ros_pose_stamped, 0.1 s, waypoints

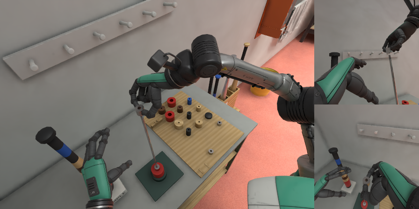R 537 64 496, -1 54 -84, 100 1 -1, 10, tips 17 29 107, 18 63 108, 7 45 63, -10 43 56, -22 42 51. L 541 162 412, 55 -71 -44, -66 -5 -75, 96, tips 15 12 123, 21 -106 124, 4 -106 125, -13 -107 122, -28 -104 102. Base. Camera 265 175 839, 57 -35 -75, -63 -77 -11
right_pose: {position: {x: 0.5374, y: 0.0642, z: 0.4963}, orientation: {x: -0.676, y: -0.680, z: -0.197, w: 0.204}}
right_gripper: {position: 0.0101}
right_thumb: {thumb_x: 0.0175, thumb_y: 0.0289, thumb_z: 0.1070}
right_index: {index_x: 0.0178, index_y: 0.0631, index_z: 0.1081}
right_middle: {middle_x: 0.0066, middle_y: 0.0449, middle_z: 0.0630}
right_ring: {ring_x: -0.0099, ring_y: 0.0426, ring_z: 0.0558}
right_little: {little_x: -0.0218, little_y: 0.0418, little_z: 0.0506}
left_pose: {position: {x: 0.5409, y: 0.1620, z: 0.4123}, orientation: {x: -0.493, y: 0.689, z: -0.530, w: 0.017}}
left_gripper: {position: 0.0960}
left_thumb: {thumb_x: 0.0150, thumb_y: 0.0120, thumb_z: 0.1231}
left_index: {index_x: 0.0211, index_y: -0.1057, index_z: 0.1242}
left_middle: {middle_x: 0.0040, middle_y: -0.1062, middle_z: 0.1253}
left_ring: {ring_x: -0.0126, ring_y: -0.1069, ring_z: 0.1215}
left_little: {little_x: -0.0282, little_y: -0.1044, little_z: 0.1022}
base: {forward: 0.0000, left: 0.0000, turn_left: 0.000}

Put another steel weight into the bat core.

right_pose: {position: {x: 0.5378, y: 0.0645, z: 0.4922}, orientation: {x: -0.673, y: -0.682, z: -0.199, w: 0.208}}
right_gripper: {position: 0.0000}
right_thumb: {thumb_x: 0.0176, thumb_y: 0.0363, thumb_z: 0.1034}
right_index: {index_x: 0.0190, index_y: 0.0545, index_z: 0.1041}
right_middle: {middle_x: 0.0066, middle_y: 0.0450, middle_z: 0.0630}
right_ring: {ring_x: -0.0101, ring_y: 0.0424, ring_z: 0.0558}
right_little: {little_x: -0.0210, little_y: 0.0409, little_z: 0.0515}
left_pose: {position: {x: 0.5413, y: 0.1614, z: 0.4123}, orientation: {x: -0.495, y: 0.690, z: -0.527, w: 0.017}}
left_index: {index_x: 0.0211, index_y: -0.1056, index_z: 0.1242}
base: {forward: 0.0001, left: 0.0005, turn_left: 0.000}
